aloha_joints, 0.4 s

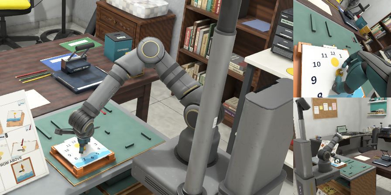R joints -5 54 51 109 98 -78 -30, 393 218 47, 0 1 -100, 64 -77 0, 16, tips 14 19 91, 14 59 92, 5 37 57. Torso joints 532. Base. Camera -593 960 974, 60 -63 -49, -68 -73 10
[-0.095, 0.939, 0.889, 1.899, 1.712, -1.361, -0.520, 0.20, 0.014, 0.019, 0.091, 0.014, 0.059, 0.092, 0.005, 0.037, 0.057, 0.532, 0.000, 0.000, 0.000]

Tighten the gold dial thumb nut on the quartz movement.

[0.205, 0.726, 0.897, 2.285, 1.062, -0.745, -1.003, 0.20, 0.014, 0.019, 0.091, 0.014, 0.059, 0.092, 0.005, 0.036, 0.062, 0.532, 0.000, 0.000, 0.000]
